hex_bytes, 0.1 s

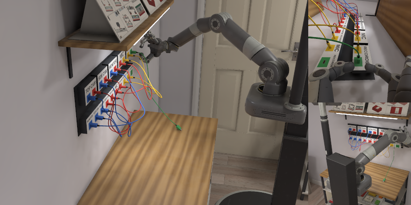R -72 626 2032, -70 -7 -71, 5 -100 6, 26, tips 0 -26 158, 30 125 157, 0 23 160, -30 124 158. Base. Camera 1852, 0 42 91, 100 -1 0

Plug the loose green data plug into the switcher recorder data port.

81880C6FF800800800D42800800800800800800800800800800800800800800800
